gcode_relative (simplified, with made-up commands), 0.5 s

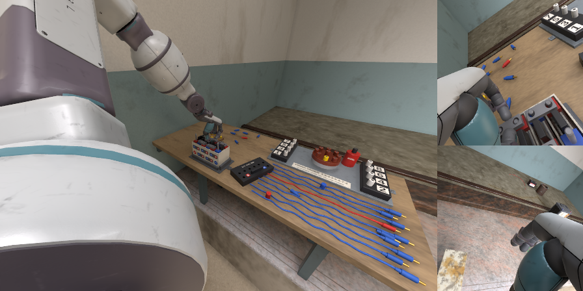R 805 -215 359, 0 0 -100, 100 -1 0, 119, tips 21 -14 152, 30 130 154, 6 130 155. L 404 746 109, -4 -4 -100, -85 -52 5, 6, tips 24 -38 133, 27 -73 136, 9 -56 78. Base. Head 70 31. Camera 193 85 496, 29 80 -52, 94 -34 0

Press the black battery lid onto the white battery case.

T2 G91 G1 X0.0 Y0.0 Z0.0 A0.0 B0.0 C0.0 S11.7
T2 M100 (thumb) 0.1 4.1 0.1
T2 M100 (index) 0.0 -4.0 0.1
